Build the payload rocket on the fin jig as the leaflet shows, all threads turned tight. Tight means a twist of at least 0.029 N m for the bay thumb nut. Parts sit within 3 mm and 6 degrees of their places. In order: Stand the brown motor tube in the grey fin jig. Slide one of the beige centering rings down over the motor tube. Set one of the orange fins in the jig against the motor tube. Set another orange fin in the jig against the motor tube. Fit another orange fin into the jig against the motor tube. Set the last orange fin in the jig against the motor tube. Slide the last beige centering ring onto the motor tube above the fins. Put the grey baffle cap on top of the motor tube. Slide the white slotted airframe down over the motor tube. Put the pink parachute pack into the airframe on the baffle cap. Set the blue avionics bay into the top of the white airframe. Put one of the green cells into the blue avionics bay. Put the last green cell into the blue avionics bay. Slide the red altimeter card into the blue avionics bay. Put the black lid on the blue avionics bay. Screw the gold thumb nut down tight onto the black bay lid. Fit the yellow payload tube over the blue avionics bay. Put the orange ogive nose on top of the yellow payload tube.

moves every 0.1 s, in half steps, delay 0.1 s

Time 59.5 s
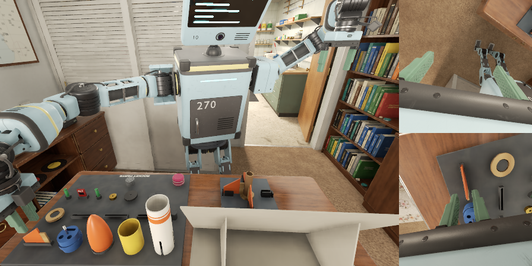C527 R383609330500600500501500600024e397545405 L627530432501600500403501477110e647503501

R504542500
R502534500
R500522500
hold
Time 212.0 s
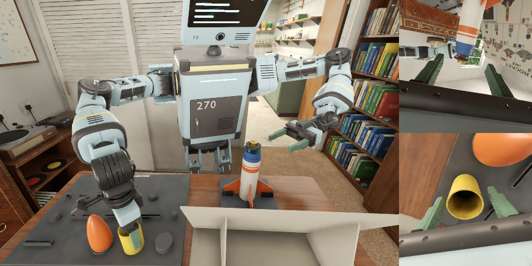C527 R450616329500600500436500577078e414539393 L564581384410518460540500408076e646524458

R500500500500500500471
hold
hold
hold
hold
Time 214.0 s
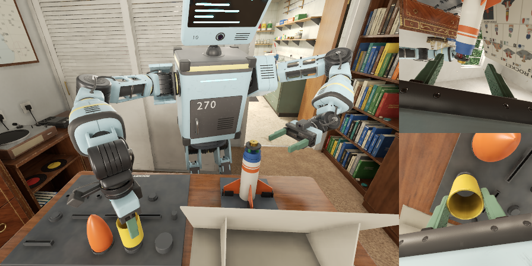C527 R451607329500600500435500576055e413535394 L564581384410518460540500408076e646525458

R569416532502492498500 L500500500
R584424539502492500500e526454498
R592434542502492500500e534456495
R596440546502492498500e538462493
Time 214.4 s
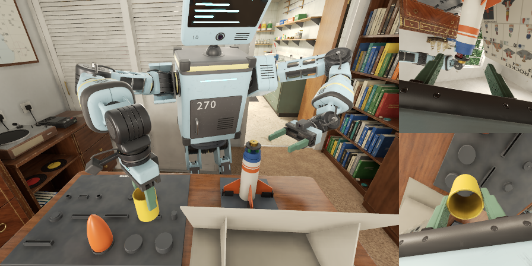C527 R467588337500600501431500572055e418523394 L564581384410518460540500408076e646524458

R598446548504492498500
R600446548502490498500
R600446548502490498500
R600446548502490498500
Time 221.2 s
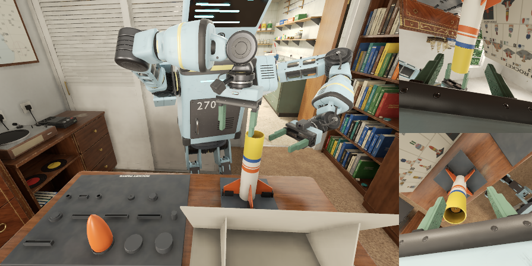C527 R521559365500600499416500554076e449506393 L564581384410518460540500408076e646525458

R390534457
R390534457e421522511
R390532457500498500500
R388532457500498500500
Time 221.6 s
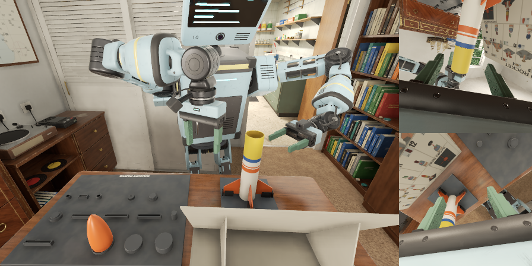C527 R494567355500600499415500553076e425513395 L564581384410518460540500408076e646524458

R388534457
R390532457500498502500
R390532455
R388534457
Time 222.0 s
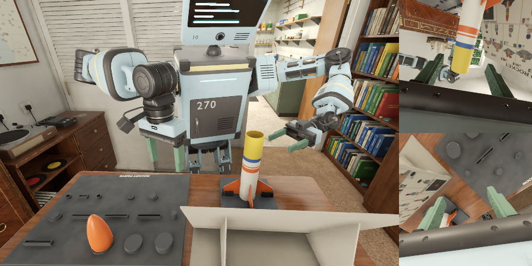C527 R470574345500600500415500552076e412520398 L564581384410518460540500408076e646524458

R388534457500498500500e459524517
R390532457e467522515
R390532457e475522510
R394536459
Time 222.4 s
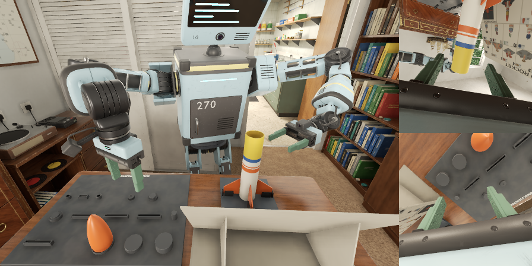C527 R449580337500600500414500551076e406524401 L564581384410518460540500408076e646524458

R413542465
R436548475
R465544485500498502500
R488534495
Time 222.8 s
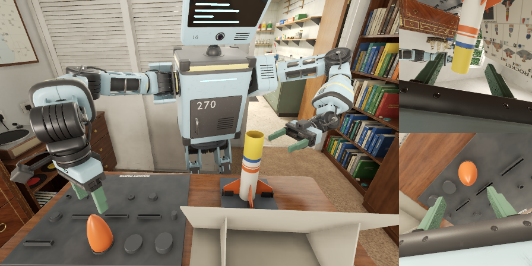C527 R429591329500600500414500551076e403531402 L564581384410518460540500408076e646524458

R500520500
hold
hold
hold
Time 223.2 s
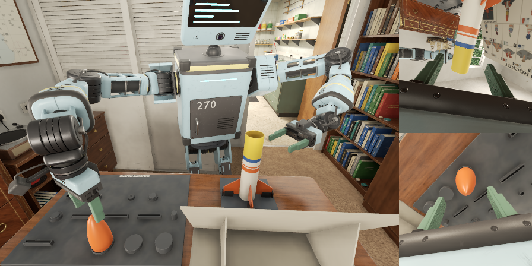C527 R428594329500600500414500550076e403532401 L564581384410518460540500408076e646524458

R500516500
R500536500
R498560502
R498574500498500500500
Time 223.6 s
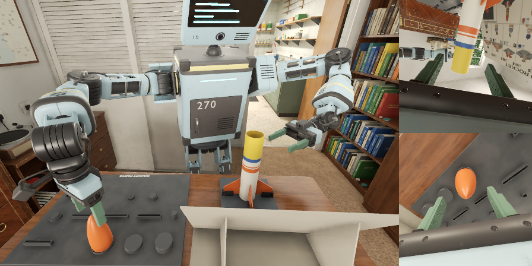C527 R428601329500600500414500550076e403535401 L564581384410518460540500408076e646524458

R498580500
R500572502
R500550500e506514496
R500528500
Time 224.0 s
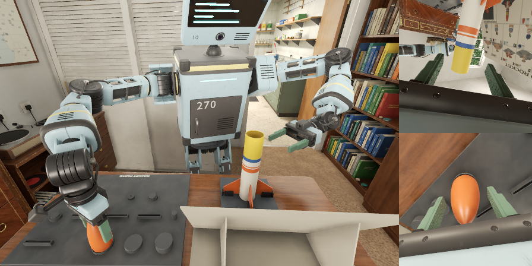C527 R428616329500600500414500550076e404541400 L564581384410518460540500408076e646524458

R500512500
hold
hold
R500500500500500500473
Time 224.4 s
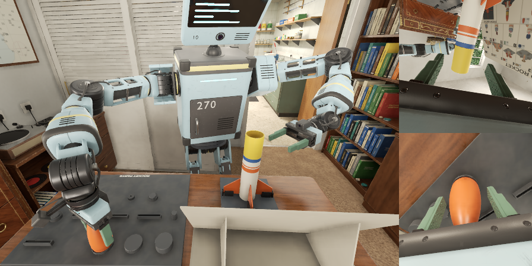C527 R428618329500600500414500550076e404541399 L564581384410518460540500408076e646524458

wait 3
R500500500500500500495
hold
R500500500500500500495
hold
hold
R500496500
R500494500
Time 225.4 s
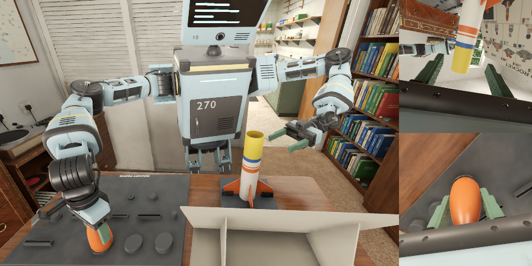C527 R428618329500600500414500550052e404541399 L564581384410518460540500408076e646524458

R500490500
R500486500
R502474500
R506460501
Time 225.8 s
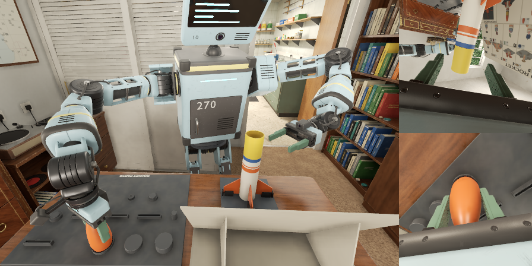C527 R428616329500600500414500550052e404540400 L564581384410518460540500408076e646524458

R521438508
R537420515500498500500
R562412523
R581418531502498500500
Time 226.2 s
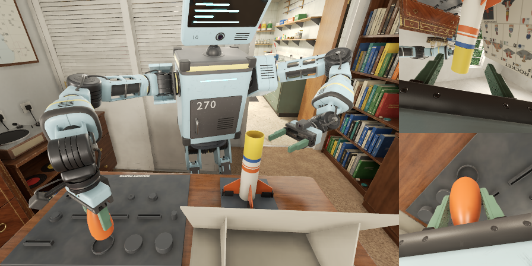C527 R434601331500600499413500550052e402533401 L564581384410517460540500408076e646524458

R597426536502496500500e520456496
R606436539
R608442541500496500500
R608444541
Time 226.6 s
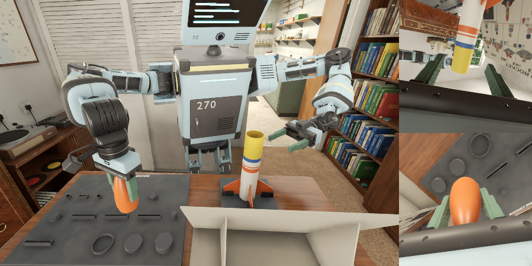C527 R452587338499600499412500548052e406526400 L564581384410517460540500408076e646524458

R608444541502496498500
R610444541e555460483
R608444541502496500500
R608442541500496500500
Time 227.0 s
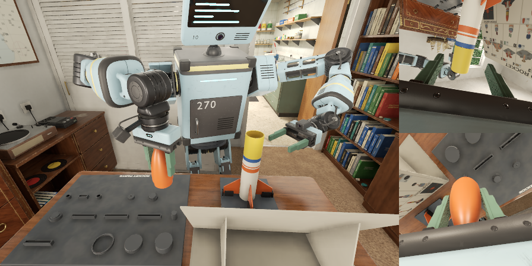C527 R475575347500600500411500546052e416519397 L564581384410518460540500408076e646524458

R608444541
R608444543500496500500
R608444541
R608444539502496498500e584462501
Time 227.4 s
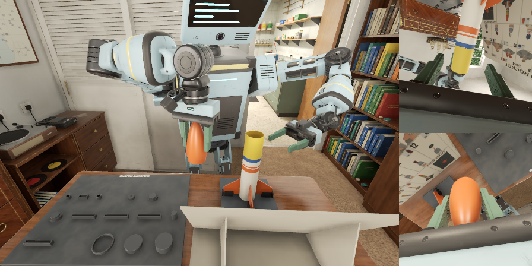C527 R501561358499600500410500543052e436509394 L564581384410518460540500408076e646524458

R608444541
R606444541500498500500
R602448540500498500500
R595458536500498500500
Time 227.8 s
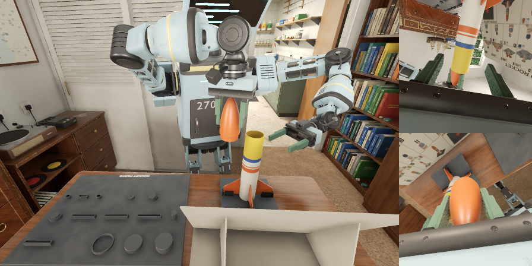C527 R524549367500600500409499541052e456502396 L564581384410518460540500408076e646524458

R577482530
R554506520500498498500
R527524510500498498500
R508530503
